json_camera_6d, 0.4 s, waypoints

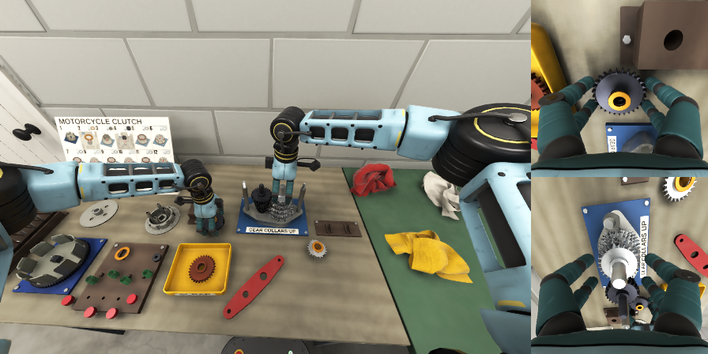R 53 41 552, 0 71 71, -14 70 -70, 66, tips 19 -41 131, 19 41 131, -19 41 131, -19 -41 131. L -179 154 608, 0 71 70, 5 -70 71, 66, tips 19 41 131, 19 -41 131, -19 -41 131, -19 40 131. Base. Head -2 45. Camera 562, 0 -71 -70
{"right": {"position": [0.053, 0.041, 0.552], "rotation": [0.990, 0.097, -0.103, -0.141, 0.700, -0.700], "gripper": 0.066, "thumb": [0.019, -0.041, 0.131], "index": [0.019, 0.041, 0.131], "middle": [-0.019, 0.041, 0.131], "ring": [-0.019, -0.041, 0.131]}, "left": {"position": [-0.179, 0.154, 0.608], "rotation": [-0.999, -0.032, 0.033, 0.046, -0.704, 0.709], "gripper": 0.066, "thumb": [0.019, 0.041, 0.131], "index": [0.019, -0.041, 0.131], "middle": [-0.019, -0.041, 0.131], "ring": [-0.019, 0.040, 0.131]}, "base": [0.000, 0.000, 0.000], "head": [-0.038, 0.778]}

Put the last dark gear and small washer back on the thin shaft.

{"right": {"position": [0.079, 0.022, 0.488], "rotation": [0.992, 0.085, -0.091, -0.124, 0.702, -0.702], "gripper": 0.066, "thumb": [0.019, -0.041, 0.130], "index": [0.019, 0.041, 0.131], "middle": [-0.019, 0.041, 0.131], "ring": [-0.019, -0.041, 0.131]}, "left": {"position": [-0.179, 0.153, 0.608], "rotation": [-0.999, -0.032, 0.033, 0.046, -0.704, 0.708], "gripper": 0.045, "thumb": [0.019, 0.028, 0.130], "index": [0.019, -0.022, 0.129], "middle": [-0.019, -0.022, 0.129], "ring": [-0.019, 0.021, 0.129]}, "base": [0.000, 0.000, 0.000], "head": [-0.037, 0.778]}
